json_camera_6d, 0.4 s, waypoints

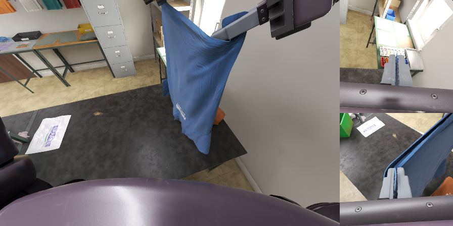R 96 -150 221, -71 9 70, 43 -73 53, 3. L -34 -453 443, 7 -49 87, 93 -27 -23, 3. Base. Head 4 54. Camera 799, 0 -59 -81
{"right": {"position": [0.096, -0.150, 0.221], "rotation": [-0.560, -0.676, -0.479, 0.434, -0.732, 0.526], "gripper": 0.003}, "left": {"position": [-0.034, -0.453, 0.443], "rotation": [-0.350, -0.829, -0.437, 0.934, -0.272, -0.232], "gripper": 0.003}, "base": [0.000, 0.000, 0.000], "head": [0.070, 0.941]}

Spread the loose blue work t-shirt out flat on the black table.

{"right": {"position": [0.054, -0.116, 0.243], "rotation": [-0.566, -0.667, -0.485, 0.407, -0.737, 0.539], "gripper": 0.000}, "left": {"position": [-0.076, -0.421, 0.468], "rotation": [-0.337, -0.839, -0.428, 0.941, -0.281, -0.191], "gripper": 0.000}, "base": [0.000, 0.000, 0.000], "head": [0.070, 0.940]}
